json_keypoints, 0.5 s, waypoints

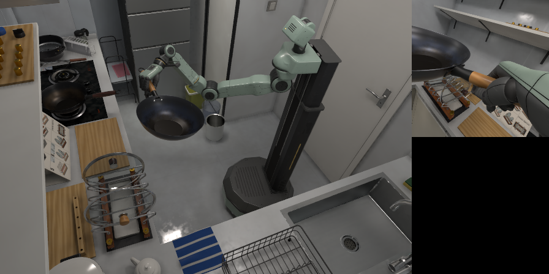R 810 27 1217, 15 46 -88, 73 54 41, 0, tips 47 79 126, 25 75 152, 7 34 106, -13 41 78. Base. Camera 754 1254 2198, -15 -67 -73, -99 15 6
{"arm": {"points": [791.6, -27.9, 1322.2, 802.6, 21.8, 1213.1, 817.2, 32.7, 1221.3], "thumb": [46.8, 79.2, 125.7], "index": [25.4, 75.0, 152.4], "middle": [7.0, 33.7, 106.1], "ring": [-13.4, 40.8, 77.8]}, "base": [0.0, 0.0, 0.000]}

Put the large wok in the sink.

{"arm": {"points": [792.9, -38.2, 1322.2, 801.0, 20.5, 1217.4, 815.8, 30.7, 1226.1], "thumb": [54.8, 101.2, 98.7], "index": [25.5, 74.1, 152.6], "middle": [7.0, 33.8, 106.1], "ring": [-13.4, 42.4, 73.8]}, "base": [-76.2, -3.1, 0.086]}
